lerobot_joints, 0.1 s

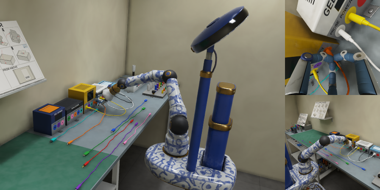R joints 66 47 65 94 -60 23 -162, 689 -180 843, 73 4 -69, -69 -3 -73, 3, tips 0 -5 128, 9 6 131, -11 6 132. Torso joints 330. Base. Camera -179 1466 1573, 29 -90 -33, -94 -33 8
{"j1.pos": 65.5, "j2.pos": 47.5, "j3.pos": 65.3, "j4.pos": 94.3, "j5.pos": -59.5, "j6.pos": 23.3, "j7.pos": -161.8, "grip.pos": 2, "thumb_x.pos": 0.0, "thumb_y.pos": -4.9, "thumb_z.pos": 128.3, "index_x.pos": 8.7, "index_y.pos": 6.0, "index_z.pos": 131.5, "middle_x.pos": -10.8, "middle_y.pos": 6.0, "middle_z.pos": 132.0, "t1.pos": 330.4, "forward.pos": 0.0, "left.pos": 0.0, "turn_left.pos": 0.0}

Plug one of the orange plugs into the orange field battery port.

{"j1.pos": 64.1, "j2.pos": 48.5, "j3.pos": 64.8, "j4.pos": 92.5, "j5.pos": -59.8, "j6.pos": 23.6, "j7.pos": -162.1, "grip.pos": 0, "thumb_x.pos": 0.0, "thumb_y.pos": -8.9, "thumb_z.pos": 131.2, "index_x.pos": 2.7, "index_y.pos": 2.0, "index_z.pos": 129.5, "middle_x.pos": -4.8, "middle_y.pos": 3.0, "middle_z.pos": 130.0, "t1.pos": 330.4, "forward.pos": 0.2, "left.pos": 0.0, "turn_left.pos": 0.0}
